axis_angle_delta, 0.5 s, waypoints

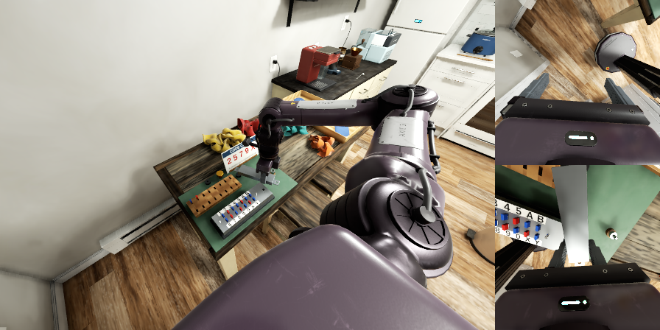R 394 -403 102, 0 0 -100, 42 -91 0, 41. L 469 274 366, 0 0 -100, -74 -67 0, 110. Base. Head -42 48. Camera 114 -54 661, 50 -45 -74, -67 -75 0

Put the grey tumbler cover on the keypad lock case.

right position: -0.9 6.3 0.0; rotation: 0.00 0.00 1.00 34.8; gripper: 3.2
left position: 0.0 0.0 0.0; rotation: -0.95 -0.32 0.04 0.1
base: 0.0 0.0 0.0
